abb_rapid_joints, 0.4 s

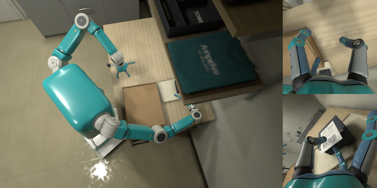R joints 43 48 -12 45 -54 68 -86, 642 -402 82, 57 80 -20, -12 -16 -98, 26, tips 0 -20 123, 96 0 108, 0 20 123, -100 0 105. L joints 120 35 -94 110 106 -68 5, 381 17 150, 16 -1 -99, 0 100 -1, 75, tips 0 40 123, 65 0 123, 0 -48 123, -98 0 106. Torso joints 362. Base. Camera 41 -544 1226, 27 29 -92, 74 -67 0
T_ROB_R: MoveAbsJ [43.3,48.3,-12.2,44.6,-54.0,68.5,-86.1], vmax, fine, tool0;
T_ROB_R: g_MoveTo 26.5;
T_ROB_R: Set_thumb [0.0,-19.9,123.2];
T_ROB_R: Set_index [95.5,0.0,108.3];
T_ROB_R: Set_middle [0.0,19.9,123.1];
T_ROB_R: Set_ring [-99.9,0.0,105.0];
T_ROB_L: MoveAbsJ [120.3,34.5,-94.3,109.6,105.6,-68.3,4.7], vmax, fine, tool0;
T_ROB_L: g_MoveTo 74.8;
T_ROB_L: Set_thumb [0.0,40.2,123.1];
T_ROB_L: Set_index [64.6,0.0,123.2];
T_ROB_L: Set_middle [0.0,-48.0,123.1];
T_ROB_L: Set_ring [-98.2,0.0,106.2];
Set_torso [362.2];
Set_base [0.0,0.0,0.0];

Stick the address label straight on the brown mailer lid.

T_ROB_R: MoveAbsJ [43.5,48.1,-12.3,44.5,-54.1,68.3,-86.1], vmax, fine, tool0;
T_ROB_R: g_MoveTo 26.6;
T_ROB_R: Set_thumb [0.0,-19.8,123.2];
T_ROB_R: Set_index [97.3,0.0,106.7];
T_ROB_R: Set_middle [0.0,19.8,123.1];
T_ROB_R: Set_ring [-100.4,0.0,104.5];
T_ROB_L: Set_index [64.2,0.0,123.3];
T_ROB_L: Set_middle [0.0,-48.8,123.5];
T_ROB_L: Set_ring [-98.1,0.0,106.4];
Set_base [-0.1,0.0,0.0];
